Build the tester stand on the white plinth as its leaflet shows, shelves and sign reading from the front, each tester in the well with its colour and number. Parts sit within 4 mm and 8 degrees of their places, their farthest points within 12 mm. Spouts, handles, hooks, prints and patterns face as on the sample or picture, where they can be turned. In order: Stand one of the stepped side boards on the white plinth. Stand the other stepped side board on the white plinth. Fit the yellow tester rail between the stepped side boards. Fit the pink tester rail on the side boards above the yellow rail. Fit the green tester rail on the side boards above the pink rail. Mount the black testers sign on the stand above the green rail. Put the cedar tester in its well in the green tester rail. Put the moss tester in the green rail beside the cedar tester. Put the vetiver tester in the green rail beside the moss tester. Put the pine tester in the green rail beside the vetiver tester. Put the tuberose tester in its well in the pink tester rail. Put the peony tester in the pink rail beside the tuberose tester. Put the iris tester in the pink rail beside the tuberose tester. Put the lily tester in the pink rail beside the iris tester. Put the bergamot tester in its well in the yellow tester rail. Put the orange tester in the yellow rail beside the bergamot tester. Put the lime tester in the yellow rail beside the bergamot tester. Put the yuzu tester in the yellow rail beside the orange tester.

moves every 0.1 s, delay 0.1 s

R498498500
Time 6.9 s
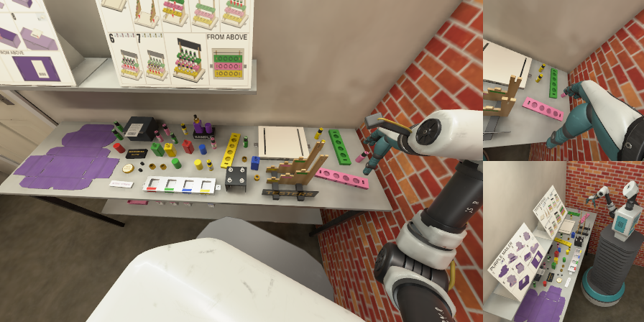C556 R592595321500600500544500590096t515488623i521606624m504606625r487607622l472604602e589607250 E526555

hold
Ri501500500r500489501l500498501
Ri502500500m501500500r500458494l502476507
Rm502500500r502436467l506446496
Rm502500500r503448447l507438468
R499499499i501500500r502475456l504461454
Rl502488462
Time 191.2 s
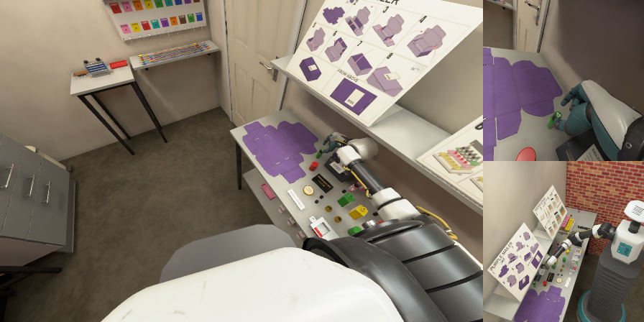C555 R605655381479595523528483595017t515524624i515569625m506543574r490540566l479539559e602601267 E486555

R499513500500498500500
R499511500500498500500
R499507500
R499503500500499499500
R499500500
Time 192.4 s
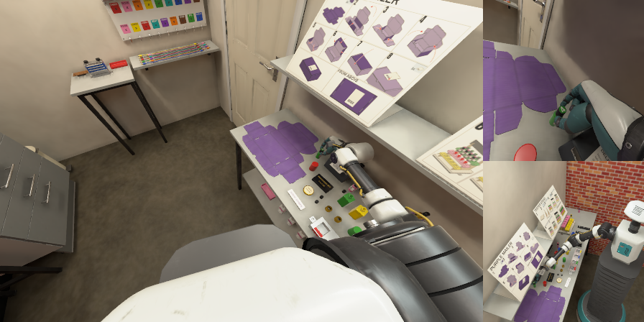C555 R605661382479595522525483595009t515529624i516565625m506543574r490540566l479539559e599604269 E486555

Rt500504500i500495500
Rt500502499i500498499
Rt500506498i501494498m500500499r500500499l500500499
Rt500509497i501491497m500500497r500500497l501500497
Ri501492498
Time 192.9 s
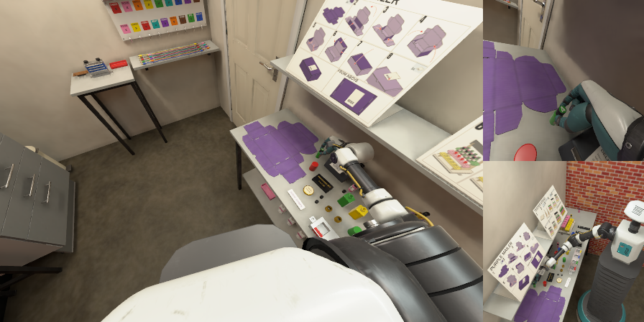C555 R605661382479595522525483595006t515531624i516561625m506543574r490540565l478539559e599604269 E486555

R499492499t501509498m500500497r500500497
R499482499m500500497r500500497l501501497
R495478497501503500500m500500497
R487483493503509501500m500500497r500500497
R479486487504515500500m500500497r500501497l500500498
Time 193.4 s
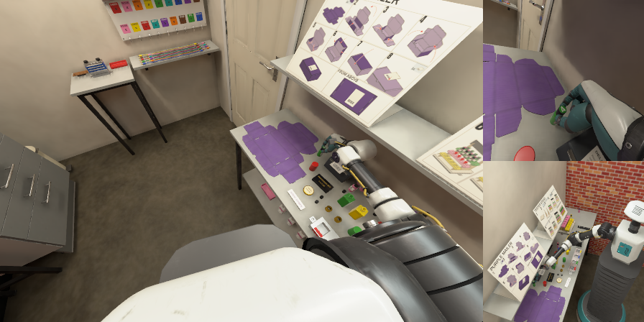C555 R604655381479595524528483595006t515532624i515561625m506543569r490540561l479540555e602602265 E486555

R474485481503520500500
R473481476502524500500m500500497r500501498l500500498
R475475467500528500500
R478471458499530500500
R482470453498529501500m500501498r499501499l500501499
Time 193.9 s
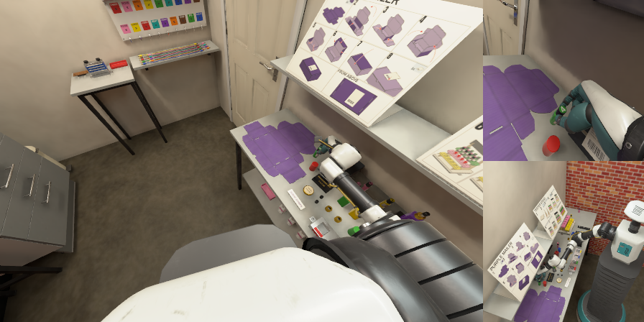C555 R593646370491594533561479576006t515532624i515561625m506544565r490541558l479540552e600607255 E486555

R485473452497527502500
R489478458497522502500
R491483466497517502500r500501499l500501499
R494488476497512501500
R496492485498507501500
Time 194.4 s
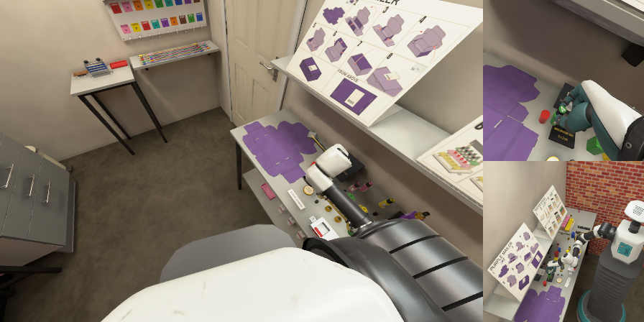C555 R588635350500595532585483550006t515532624i515561625m506545563r490542557l478541551e597610249 E486555

R497497493498504500500
R498499498499501500500
hold
hold
hold
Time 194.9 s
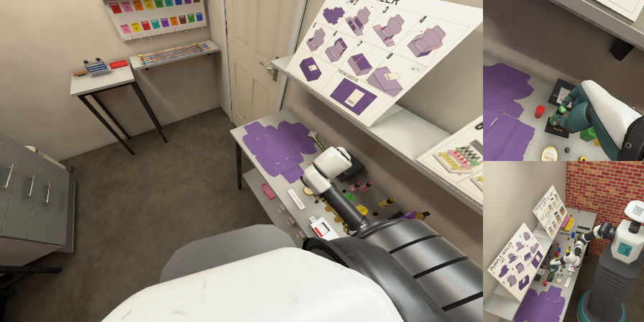C555 R587634346501595530589485544006t515532624i515561625m506545563r490542556l478542551e595611248 E486555

hold
hold
R497499502
hold
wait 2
B500500499
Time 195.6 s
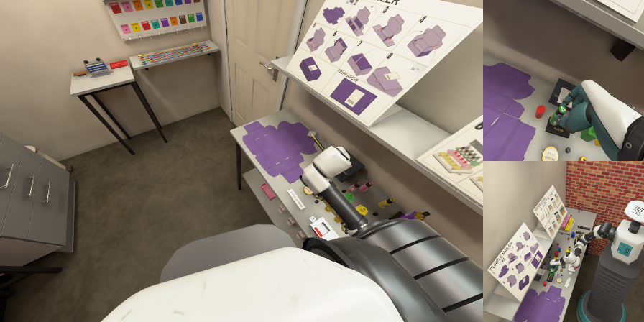C555 R587634346501595530589485544006t515532624i515561625m506545563r490542556l478542551e594612249 E486555

B496498494
B490495485
B483492474
B476489463
B470487454
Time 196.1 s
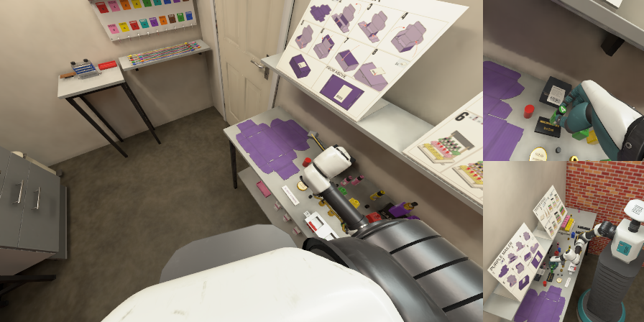C555 R587634346502595530589485544006t515532624i515561625m506545563r490542556l478542551e596611247 E486555

B465485447
B461483440
B457482435
B455482432
B454481429
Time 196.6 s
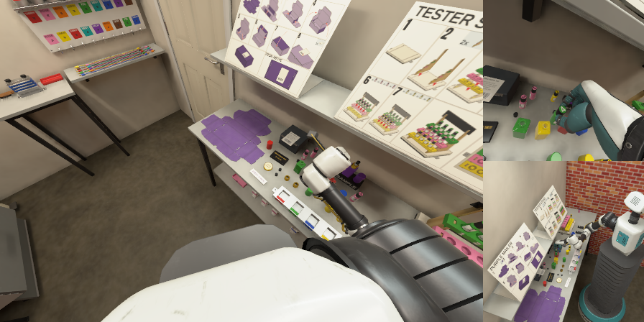C555 R586634346501595530588485544006t515532624i515561625m506545563r490542556l478542551e594612248 E486555

B454481429
B455481432
B457482434
B460483438
B464485445
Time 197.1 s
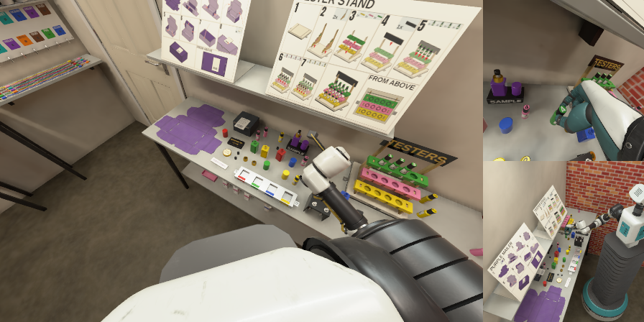C555 R586634346501595530589485544006t515532624i515561625m506545563r490542556l478542551e593612249 E486555

B470487454
B475489462
B482491471
B489494481
B495498491
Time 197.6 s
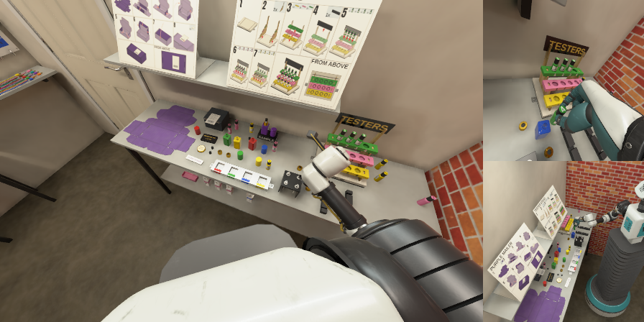C555 R586634347501595530589485544006t515532624i515561625m506545563r490542556l478542551e592613250 E486555

hold
hold
hold
hold
hold
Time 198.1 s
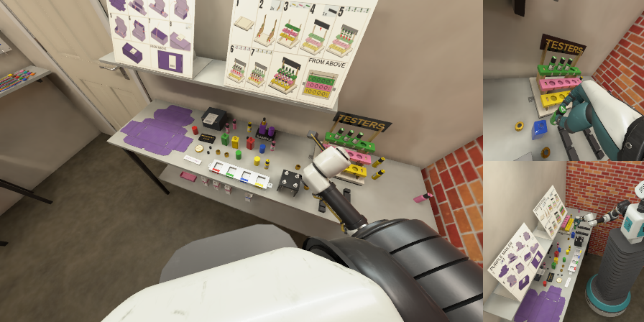C555 R587634346502595530589485544006t515532624i515561625m506545563r490542556l478542551e594612248 E486555

R508499503501502499500
R518498507501504498500
R532498511502507497500
R543498514503510496500t502508498r500501500
R550496516503511496500
